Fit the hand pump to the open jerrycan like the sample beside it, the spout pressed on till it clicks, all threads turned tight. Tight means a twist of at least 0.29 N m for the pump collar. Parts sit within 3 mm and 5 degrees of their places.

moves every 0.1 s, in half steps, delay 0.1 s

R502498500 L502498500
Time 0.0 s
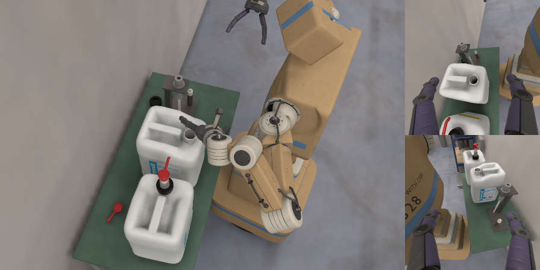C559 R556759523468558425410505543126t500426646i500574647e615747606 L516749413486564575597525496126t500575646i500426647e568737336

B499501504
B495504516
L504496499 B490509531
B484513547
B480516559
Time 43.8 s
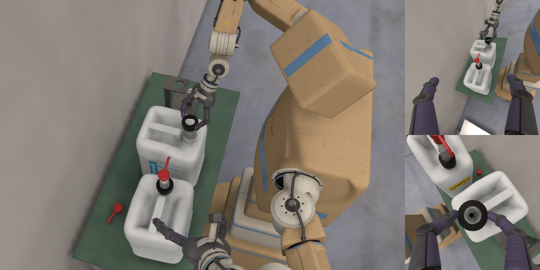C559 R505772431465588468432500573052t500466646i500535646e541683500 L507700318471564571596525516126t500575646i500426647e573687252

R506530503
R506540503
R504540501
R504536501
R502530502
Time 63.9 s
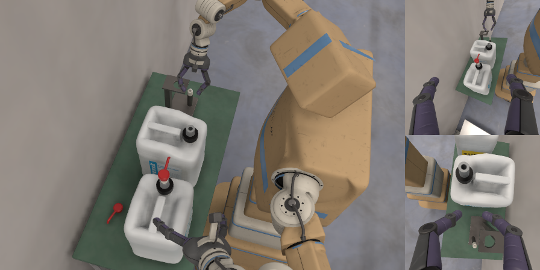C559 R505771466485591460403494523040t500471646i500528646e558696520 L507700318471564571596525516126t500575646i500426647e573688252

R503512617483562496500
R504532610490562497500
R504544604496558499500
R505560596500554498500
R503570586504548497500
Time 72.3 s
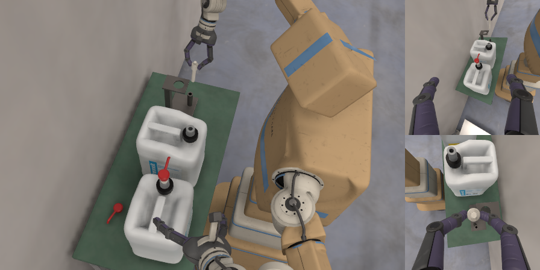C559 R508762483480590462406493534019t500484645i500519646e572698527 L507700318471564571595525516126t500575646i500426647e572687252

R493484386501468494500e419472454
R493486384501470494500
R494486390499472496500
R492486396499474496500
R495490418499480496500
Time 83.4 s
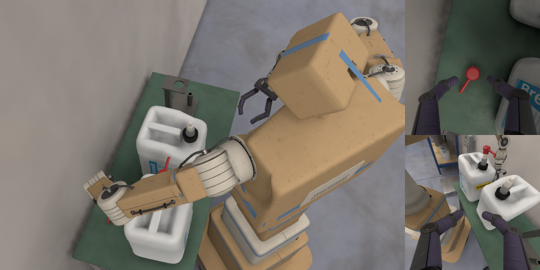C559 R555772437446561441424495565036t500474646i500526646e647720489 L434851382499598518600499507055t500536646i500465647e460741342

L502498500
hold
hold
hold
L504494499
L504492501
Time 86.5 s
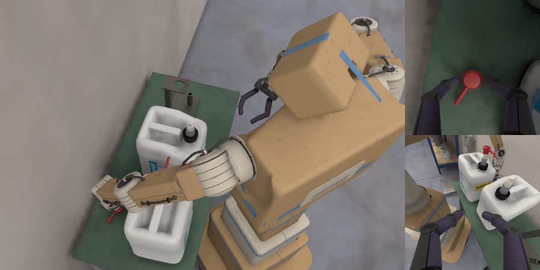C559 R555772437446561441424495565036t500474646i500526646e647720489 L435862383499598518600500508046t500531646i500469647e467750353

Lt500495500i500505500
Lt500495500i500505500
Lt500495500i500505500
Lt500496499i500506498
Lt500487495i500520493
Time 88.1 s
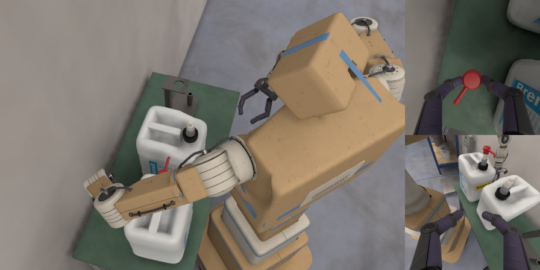C559 R555772437446561441424495565036t500474646i500526646e647720489 L435844384498598518600501508031t500523645i500475646e458738339

L503382524
L504386530502506500500
L509392539506522497500
L517396550510542497500
L528402559511556494500
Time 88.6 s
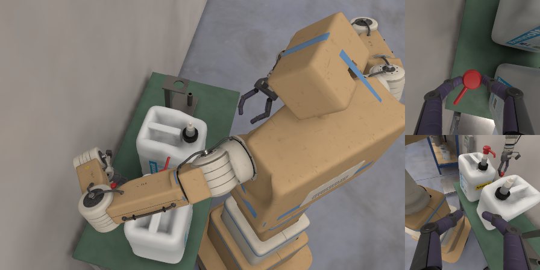C559 R555772437446561441424495565036t500474646i500526646e647720489 L436816391499598521600501498031t500523645i500475646e453723331

L532408562513562494500
L541412563516566496500
L547414562516566498500
L552418560516566500500e491480538
L558420559518564502500e489468538
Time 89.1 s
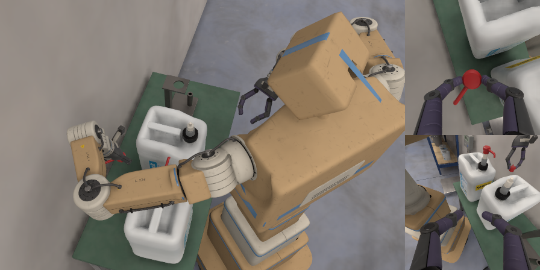C559 R555772437446561441424495565036t500474646i500526646e647720489 L445794407515594529584503446031t500523645i500475646e450717336

L562422556519564504500e489466542
L566424554519564504500e492464543
L567430548517564506500e494462545
L569434545517564508500e496460547
L572438543519564508500e496462549
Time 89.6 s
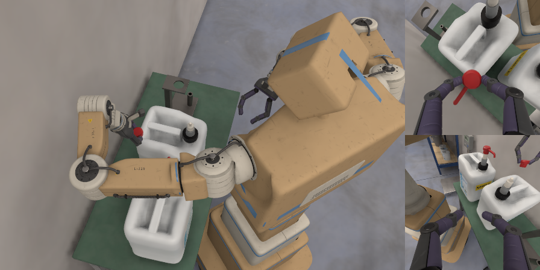C559 R555772437446561441424495565036t500474646i500526646e647720489 L461775421528591531542518411031t500523645i500475646e448708345

L574442541519562508500e498460549
L575446536519562510500
L575450535517564510500e505468556
L574456529518562512500e509468553
L572460527518562512500e509468553
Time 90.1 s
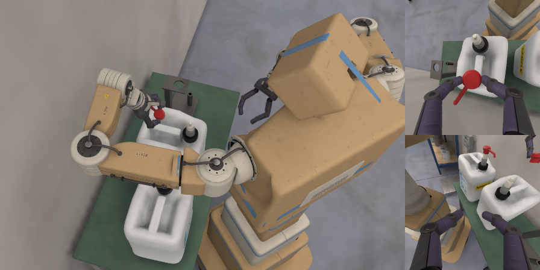C559 R555772437446561441424495565036t500474646i500526646e647720489 L479762431537589527487534407031t500523645i500475646e448699357

L574462525518562512500
L573470521518562514500
L569472517518562514500e521462552
L566478513516562514500
L564482510514562516500
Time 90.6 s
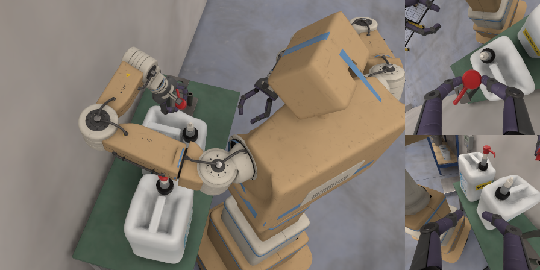C559 R555772438446561441424495565036t500474646i500526646e647720489 L497755437539590520437542435031t500523645i500475646e452691370

L562486508514562516500
L555492507514562516500
L551496505514562516500
L547500502512562517500
L542502498511562519500
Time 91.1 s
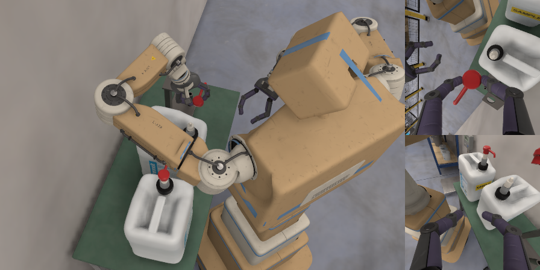C559 R556772438446561441424495565036t500474646i500526646e647720489 L511753439534593510408535485031t500523645i500475646e459684383

L536506497509562519500e544466545
L532510496509562519500e550456540
L523512493507562521500e551460538
L517514490505562522500
L509516489503562524500
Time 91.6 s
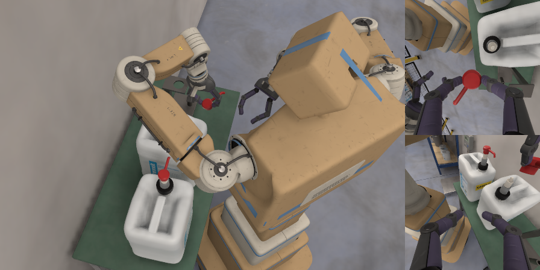C559 R556772438446561441424495565036t500474646i500526646e647720489 L519756438520598501410518539031t500523645i500475646e471676394

L501518490501560524500
L490518487497560525500
L482520484495560525500e548482526
L474518483495558525500e551470518
L469518482495554525500e548472516
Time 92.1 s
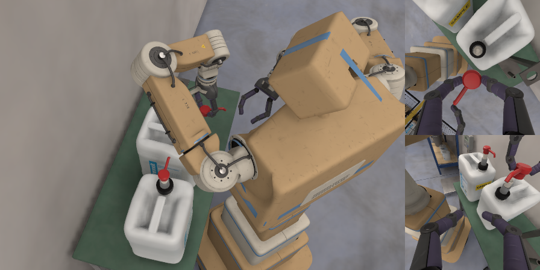C559 R556772438446560441424495565036t500474646i500526646e647720489 L516761435498600495441503581031t500523645i500475646e482671402

L474512483495544521500
L480508488496530515500
hold
L496500497500504502500
L499498496
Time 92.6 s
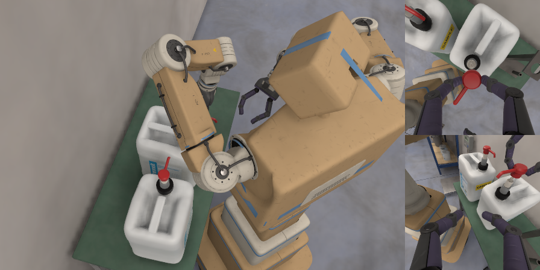C559 R556772438446560441424495565036t500474646i500526646e647720489 L511764433483598494465500594031t500523645i500475646e490667404

hold
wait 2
L499498496
L497500494
hold
L499498496
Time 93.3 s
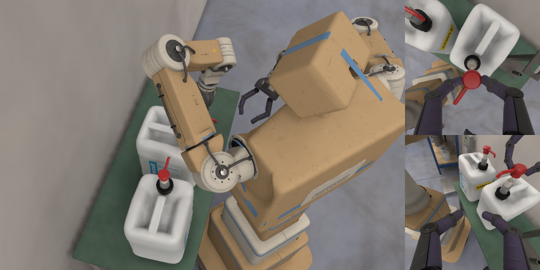C559 R556772438446560441424495565036t500474646i500526646e647720489 L511765433483598494466500594031t500523645i500475646e489667404

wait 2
L483502490t500476490i500536483
L470508486500498498500
L472516486
L485522490
L495524495
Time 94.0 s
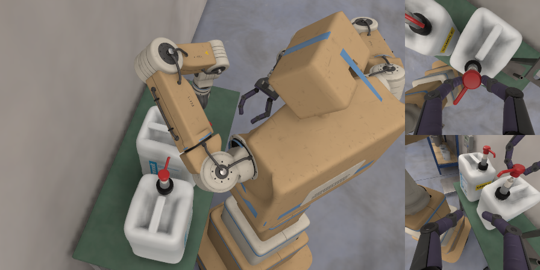C559 R556772438446561441424495565036t500474646i500526646e647720489 L506767431485599494465501594031t500523645i500475646e485668402

L500524498
L500522498
L499518496
L499514496
L499516496
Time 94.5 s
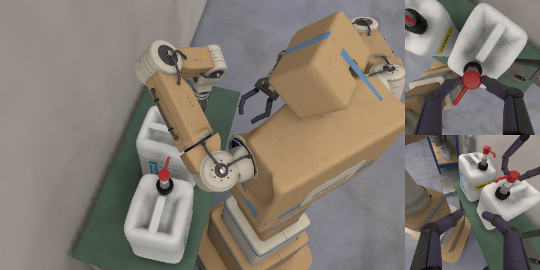C559 R556772438446560441424495565036t500474646i500526646e647720489 L506773431484599494465500594031t500523645i500475646e485673404

hold
hold
hold
L499500496
L499490496
L499480496
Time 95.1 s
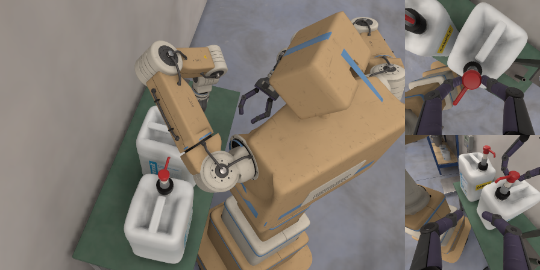C559 R556772438446560441424495565036t500474646i500526646e647720489 L506773431484599494465500594031t500523645i500475646e485673404

L501474496
L501480496
hold
hold
hold
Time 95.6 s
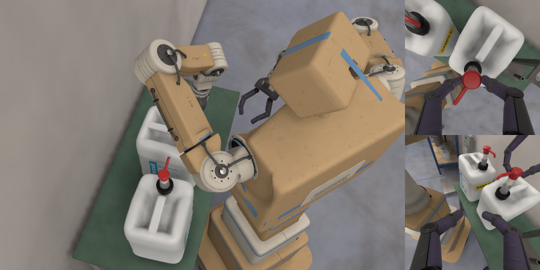C559 R556772438446560441424495565036t500474646i500526646e647720489 L506769431484599494465500594031t500523645i500475646e485670403

L501504496
L501512496
L499516496
L500514498
hold
hold
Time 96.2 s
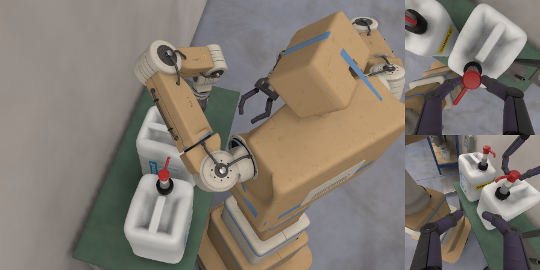C559 R556772438446560441424495565036t500474646i500526646e647720489 L506772431484599494465500594031t500523645i500475646e485673404

L499498496
hold
Lt500481493i500529489
Lt500493498i500510497
Lt500501500i500499500
Lt500503500i500497500
Lt500505500i500496500
Lt500508500i500494500
L500494498
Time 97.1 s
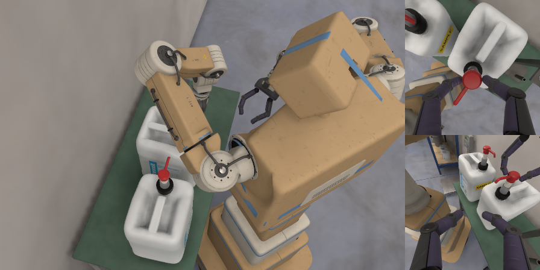C559 R556772438446560441424495565036t500474646i500526646e647720489 L506773431484599494465501594040t500528645i500472646e484673404

L502472498
L501446496t500501501
L502420486e500446468
L503404475e498434456
L503402463502500500500e495436448
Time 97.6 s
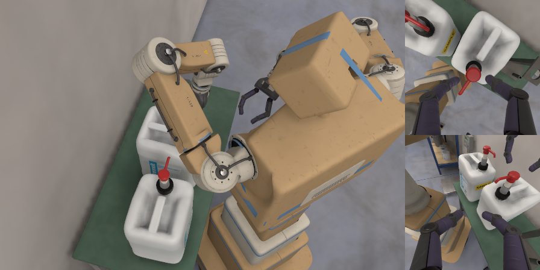C559 R556772438446560441424495565036t500474646i500526646e647720489 L506761429484599494465500594049t500533646i500467646e484666400

L503410459e499436444
L503430463e507444449
L502452471i500500501e509460462
L502476484
L501490492
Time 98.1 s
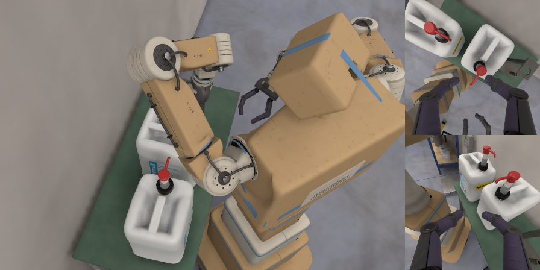C559 R556772438446560441424495565036t500474646i500526646e647720489 L506743421484599495465499594049t500533646i500467646e485651387

hold
hold
hold
hold
hold
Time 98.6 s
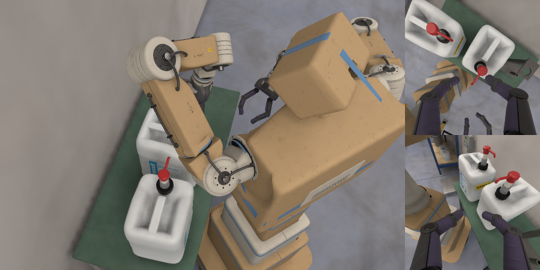C559 R556772438446560441424495565036t500474646i500526646e647720489 L507743421484599495465499594049t500533646i500467647e485651386

hold
hold
hold
hold
hold
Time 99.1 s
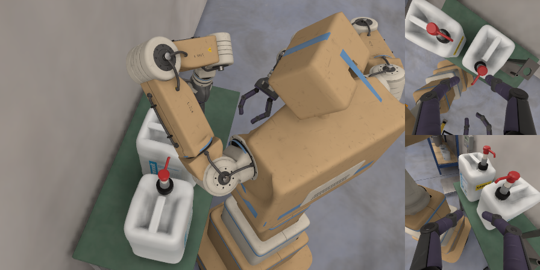C559 R556772438446560441424495565036t500474646i500526646e647720489 L507743421484599495465500594049t500533646i500467647e485651386

done
